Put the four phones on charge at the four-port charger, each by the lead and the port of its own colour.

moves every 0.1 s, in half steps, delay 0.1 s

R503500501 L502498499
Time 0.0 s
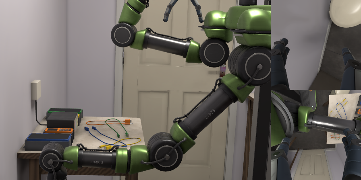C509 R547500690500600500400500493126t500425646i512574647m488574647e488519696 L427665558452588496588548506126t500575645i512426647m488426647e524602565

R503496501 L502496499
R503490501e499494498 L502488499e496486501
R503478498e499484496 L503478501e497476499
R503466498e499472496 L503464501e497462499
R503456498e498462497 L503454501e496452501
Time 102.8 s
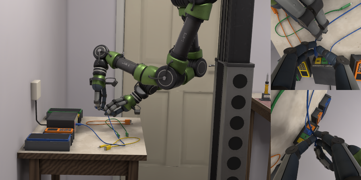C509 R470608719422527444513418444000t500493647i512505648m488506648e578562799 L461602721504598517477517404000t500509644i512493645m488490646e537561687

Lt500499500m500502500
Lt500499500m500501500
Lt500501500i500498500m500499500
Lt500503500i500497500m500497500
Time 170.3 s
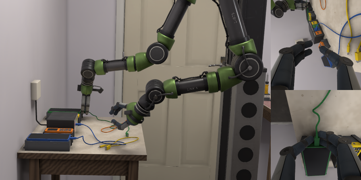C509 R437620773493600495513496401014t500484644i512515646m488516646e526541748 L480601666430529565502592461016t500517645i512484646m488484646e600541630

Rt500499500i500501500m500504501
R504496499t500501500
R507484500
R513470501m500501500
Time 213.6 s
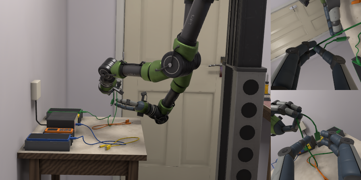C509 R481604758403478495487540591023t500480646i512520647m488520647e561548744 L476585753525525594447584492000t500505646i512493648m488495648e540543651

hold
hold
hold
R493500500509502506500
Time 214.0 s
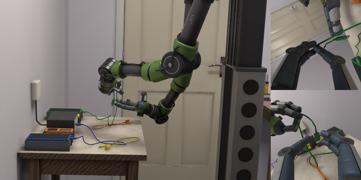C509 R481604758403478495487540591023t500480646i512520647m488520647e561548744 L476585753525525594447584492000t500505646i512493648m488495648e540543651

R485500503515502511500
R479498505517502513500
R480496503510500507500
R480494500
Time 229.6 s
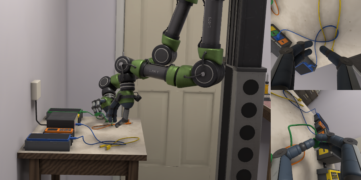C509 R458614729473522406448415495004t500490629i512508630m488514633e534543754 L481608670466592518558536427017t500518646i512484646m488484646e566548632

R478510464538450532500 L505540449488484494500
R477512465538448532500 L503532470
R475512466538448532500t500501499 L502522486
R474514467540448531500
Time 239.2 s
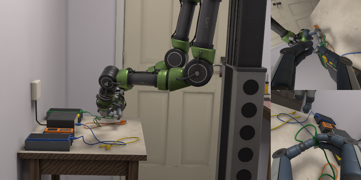C509 R467610718458526413419447523005t500489630i512509630m488513633e549547747 L474599700512544589457583465014t500516645i512485647m488485647e558548635

hold
L502502503501500509500
L501508504503502518500
L501514509505504534500
L498518511507504544500
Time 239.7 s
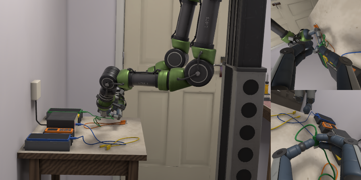C509 R467610718459526413419447523005t500489630i512509630m488513633e549547747 L474599700511544589453581465014t500516645i512485647m488485647e559548635

L498522514509504553500
L499522516508504556500
L499524518509504553500
L498522521506502545500t500499500i500501500
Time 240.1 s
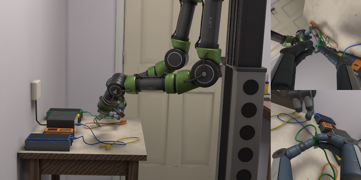C509 R467610718459526413419447523005t500489630i512509630m488513633e549547747 L473603702502542591431566471014t500516645i512485647m488485647e565548633

L499520523505500531500
L500516524
L501510522
L500506517
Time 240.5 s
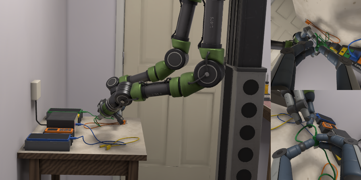C509 R467610718459526413419447523005t500489630i512509630m488513633e549547747 L473606706494539592418551473013t500515645i512486647m488485647e567548632

hold
Lt500496500i500505500m500505500
Lm500506500
Lt500495500i500506499m500506499
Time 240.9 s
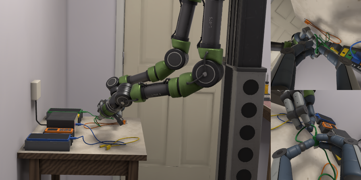C509 R467610718459526413419447523005t500489630i512509630m488513633e549547747 L472607709494538592418551473011t500514645i512487647m488486647e566548632

Lt500495500i500506499m500506499
Lt500495500i500505500m500506500
Lt500495500i500505500
Lt500494500i500505500m500506500
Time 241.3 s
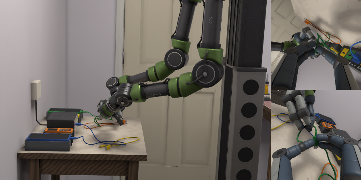C509 R467610718459526413419447523005t500489630i512509630m488513633e549547747 L472607709494538592418551473000t500509646i512493647m488492647e566548632

Lt500493499i500506499m500507499
Lt500496498i500503498m500504498
Lt500492496i500507497m500507497
Lm500507497
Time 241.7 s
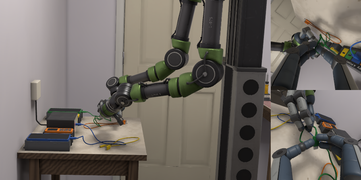C509 R467610718459526413419447523005t500489630i512509630m488513633e549547747 L472607709494538592418551473000t500508647i512494648m488494648e566548632

hold
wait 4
Rm500497498
Rt500501500m500499500
Rt500499500i500501500m500501500
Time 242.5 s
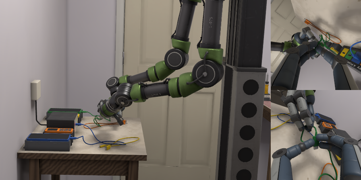C509 R467610718459526413419447523005t500489630i512509630m488513633e549547747 L472607709494538592418551473000t500508646i512495647m488495648e566548632

Rt500497500i500503500m500503500
Rt500490500i500510500m500509499
Ri500510500m500507498
Rm500504498
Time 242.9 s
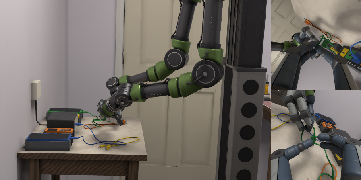C509 R467610718459526413419447523016t500483630i512514630m488518632e549547747 L472607709494538592418551473000t500508646i512495647m488495648e566548632

hold
hold
hold
R502498499500500493500 L500498500498506501500
R502498499499500486500 L496498498498512501500
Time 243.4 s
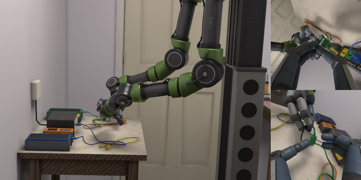C509 R467610718459526413419447523023t500479630i512520630m488520631e549547747 L472607709494538592418551473000t500508646i512495647m488495648e566548632

R500496497499502478500 L492496496500522500500
R502496496497502472500 L489494495500530500500
R501496494496502468500 L488492494501534502500
R501496494497502465500 L490490493501534502500
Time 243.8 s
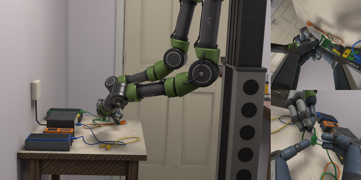C509 R467610718461529413413456524023t500479630i512520630m488520631e547547748 L472607708504539592416551482000t500507646i512495647m488495648e562548634

R502496496497502465500 L492492493500530500500
R502496496495502466500 L495494496500524500500
R502496496497502472500 L499496498
R502496496498502477500
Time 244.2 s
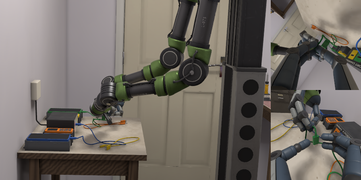C509 R467610717466535413407475526023t500479630i512520630m488520631e543546749 L470606707520538590414551498000t500507646i512495647m488495648e553547636

hold
hold
hold
hold
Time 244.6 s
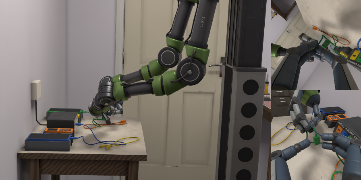C509 R467610717469537413405485527023t500479630i512520630m488520631e541546749 L470606707522538590414551500000t500507646i512495647m488495648e552547636

R498504494495500506500m500499500
R495508486489502513500
R493510480489502513500
R493508478
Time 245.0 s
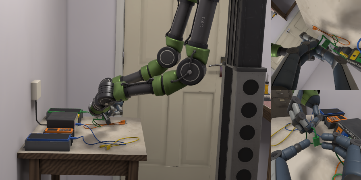C509 R466611715467533411406482528023t500479630i512520630m488519631e540545749 L470606707522538590414551500000t500507646i512495647m488495648e552547636

R495504484 L502498499
hold
R499498496
hold
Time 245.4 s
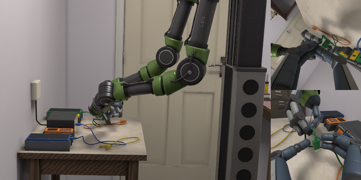C509 R465611713466531411406481529023t500479630i512520630m488519631e539545749 L470606707522538590414551500000t500507646i512495647m488495648e552547636

R502498499t500505500i500495501m500495500
hold
Rt500505500i500495500m500495500
Rt500505500i500494500m500495500
Rt500500499i500494500m500500499
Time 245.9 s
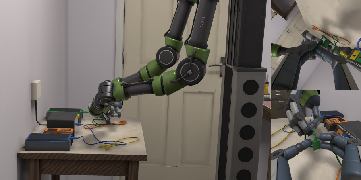C509 R465611713466531411406481529015t500483630i512515631m488515631e539545749 L470606707522538590414551500000t500507646i512495647m488495648e552547636

Rt500502499i500499500m500498499
Rt500504497i500500498m500497497
Rt500505497i500500498m500496498
hold
